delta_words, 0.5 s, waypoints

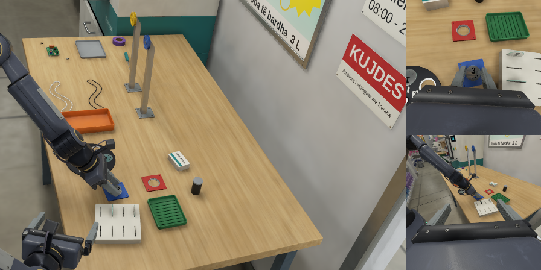R -149 864 719, 11 27 96, 99 -2 -11, 110. L -78 1087 1067, 62 78 11, 18 0 -98, 37. Camera 1109, 11 61 78, 98 -18 0

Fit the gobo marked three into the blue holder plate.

R right 0 tipaway 0 L right 1 down 2 tipaway 0 close 1
